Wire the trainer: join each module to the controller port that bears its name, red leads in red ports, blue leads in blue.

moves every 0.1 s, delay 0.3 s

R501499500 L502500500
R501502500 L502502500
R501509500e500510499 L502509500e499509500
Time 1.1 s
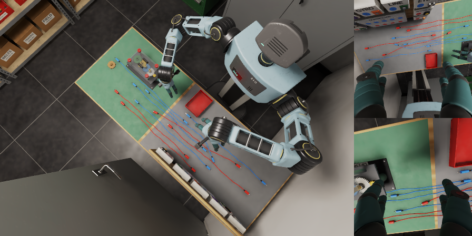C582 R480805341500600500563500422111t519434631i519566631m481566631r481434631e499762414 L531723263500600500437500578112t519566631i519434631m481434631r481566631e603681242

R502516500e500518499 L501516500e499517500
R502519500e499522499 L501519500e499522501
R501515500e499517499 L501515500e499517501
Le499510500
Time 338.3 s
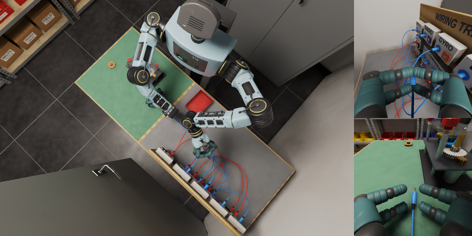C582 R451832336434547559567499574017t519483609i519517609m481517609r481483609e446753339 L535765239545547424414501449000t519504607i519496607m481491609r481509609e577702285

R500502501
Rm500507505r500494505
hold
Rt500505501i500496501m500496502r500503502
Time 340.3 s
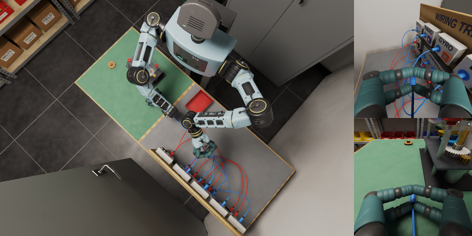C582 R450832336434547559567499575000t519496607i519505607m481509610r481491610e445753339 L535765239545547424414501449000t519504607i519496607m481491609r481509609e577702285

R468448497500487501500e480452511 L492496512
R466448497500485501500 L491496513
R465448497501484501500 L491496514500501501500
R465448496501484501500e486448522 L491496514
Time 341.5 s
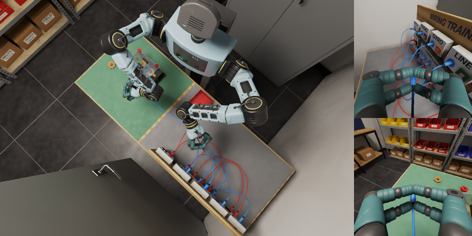C582 R420781330415548522526500597000t519496607i519505607m481509610r481491610e427706359 L528762249543547423412500452000t519504607i519496607m481491609r481509609e571699286

R479467498500490501500e488491534 L495497509500501500500
R487479499500494501500
R494489499500497501500 L499499503
R499496500
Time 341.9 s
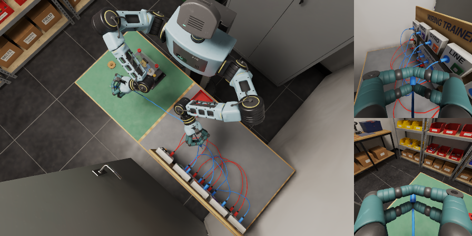C582 R409765329413548507509500600000t519496607i519505607m481509610r481491610e422696376 L525761253542547422412500453000t519504607i519496607m481491609r481509609e568699286

hold
hold
hold
hold
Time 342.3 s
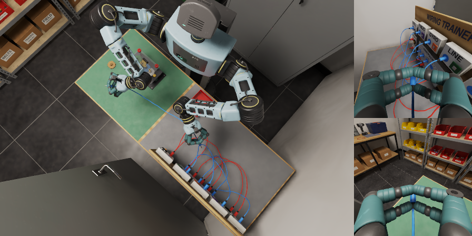C582 R406761328412548504504500600000t519496607i519505607m481509610r481491610e420695381 L524761254541547422412500453000t519504607i519496607m481491609r481509609e568698287

B497506500
B492518500
B487530500
B482541500
B478549500
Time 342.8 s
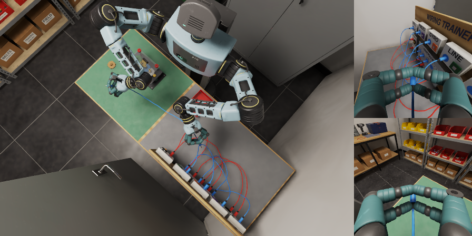C582 R406762328412548504505500600000t519496607i519505607m481509610r481491610e421695381 L524761254542547422412500453000t519504607i519496607m481491609r481509609e568698286

B475554500
B474557500
B475556500
B477553500
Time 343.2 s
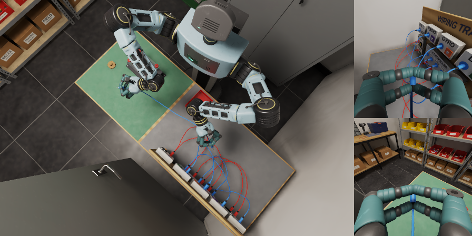C582 R425761326412547504505500600000t519496607i519505607m481509610r481491610e439695378 L543761251541547422412500453000t519504607i519496607m481491609r481509609e587698284

B479547500
B483538500
B487527500
B493515500
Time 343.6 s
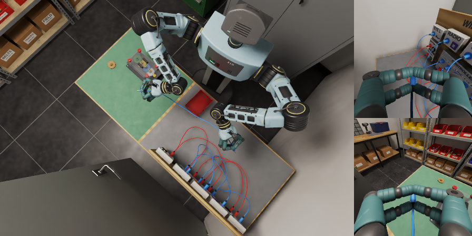C582 R452761322412547504505500600000t519496607i519505607m481509610r481491610e465695375 L569761248541547422412500453000t519504607i519496607m481491609r481509609e612698280

hold
L496499502
hold
hold
